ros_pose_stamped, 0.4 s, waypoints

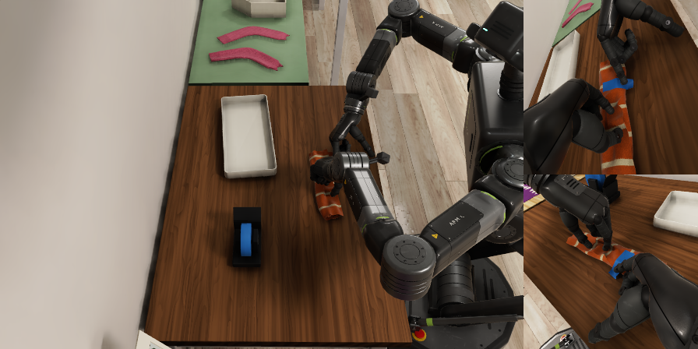R 387 -10 28, -46 50 -73, 82 55 -14, 71, tips 15 -12 123, 14 106 124, 6 43 75, -10 40 66, -21 39 60. L 439 102 26, 0 -1 -100, -53 85 -1, 14, tips 15 -27 124, 15 -69 125, 6 -43 73, -10 -40 65, -22 -39 59. Base. Camera 421 1033 1078, 15 -66 -74, -98 -21 -1
right_pose: {position: {x: 0.3868, y: -0.0098, z: 0.0280}, orientation: {x: -0.461, y: -0.809, z: -0.111, w: 0.347}}
right_gripper: {position: 0.0711}
right_thumb: {thumb_x: 0.0147, thumb_y: -0.0118, thumb_z: 0.1230}
right_index: {index_x: 0.0144, index_y: 0.1056, index_z: 0.1236}
right_middle: {middle_x: 0.0058, middle_y: 0.0431, middle_z: 0.0748}
right_ring: {ring_x: -0.0099, ring_y: 0.0402, ring_z: 0.0662}
right_little: {little_x: -0.0215, little_y: 0.0391, little_z: 0.0597}
left_pose: {position: {x: 0.4394, y: 0.1022, z: 0.0262}, orientation: {x: -0.273, y: 0.962, z: -0.004, w: 0.001}}
left_gripper: {position: 0.0139}
left_thumb: {thumb_x: 0.0151, thumb_y: -0.0272, thumb_z: 0.1238}
left_index: {index_x: 0.0150, index_y: -0.0687, index_z: 0.1250}
left_middle: {middle_x: 0.0059, middle_y: -0.0435, middle_z: 0.0726}
left_ring: {ring_x: -0.0099, ring_y: -0.0404, ring_z: 0.0650}
left_little: {little_x: -0.0217, little_y: -0.0395, little_z: 0.0587}
base: {forward: 0.0000, left: 0.0000, turn_left: 0.000}

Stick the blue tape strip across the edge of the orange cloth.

right_pose: {position: {x: 0.3846, y: -0.0082, z: 0.0215}, orientation: {x: -0.461, y: -0.810, z: -0.113, w: 0.345}}
right_gripper: {position: 0.0710}
right_thumb: {thumb_x: 0.0147, thumb_y: -0.0119, thumb_z: 0.1230}
right_index: {index_x: 0.0140, index_y: 0.1056, index_z: 0.1238}
right_middle: {middle_x: 0.0058, middle_y: 0.0430, middle_z: 0.0747}
right_ring: {ring_x: -0.0106, ring_y: 0.0400, ring_z: 0.0659}
right_little: {little_x: -0.0208, little_y: 0.0391, little_z: 0.0602}
left_pose: {position: {x: 0.4392, y: 0.1028, z: 0.0241}, orientation: {x: -0.274, y: 0.962, z: -0.001, w: 0.000}}
left_gripper: {position: 0.0136}
left_thumb: {thumb_x: 0.0153, thumb_y: -0.0271, thumb_z: 0.1238}
left_index: {index_x: 0.0146, index_y: -0.0685, index_z: 0.1251}
left_middle: {middle_x: 0.0058, middle_y: -0.0435, middle_z: 0.0728}
left_little: {little_x: -0.0213, little_y: -0.0395, little_z: 0.0584}
base: {forward: -0.0002, left: 0.0000, turn_left: 0.000}
